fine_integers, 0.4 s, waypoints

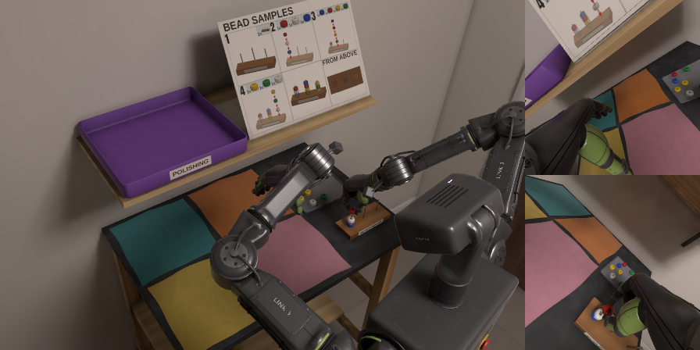R 415 -298 93, -1 1 -100, 100 0 -1, 8, tips 15 30 125, 16 61 126, 7 44 63, -10 42 56, -22 41 51. L 488 -62 234, 0 0 -100, -100 0 0, 96, tips 15 12 123, 21 -106 124, 4 -106 125, -13 -107 122, -28 -104 102. Base. Camera -127 656 1119, 53 -55 -65, -71 -70 2
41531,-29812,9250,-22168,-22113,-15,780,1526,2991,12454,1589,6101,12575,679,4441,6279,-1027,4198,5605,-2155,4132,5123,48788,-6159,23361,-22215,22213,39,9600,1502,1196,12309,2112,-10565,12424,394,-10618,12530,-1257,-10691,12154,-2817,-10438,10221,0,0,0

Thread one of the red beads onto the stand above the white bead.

41501,-29813,8271,-22167,-22108,-22,0,1614,4222,12140,1743,4894,12239,677,4449,6280,-1001,4186,5629,-2110,4130,5125,48792,-6150,23360,-22208,22222,15,9600,1502,1196,12309,2112,-10565,12424,394,-10618,12530,-1257,-10691,12154,-2817,-10438,10221,-1,-1,0
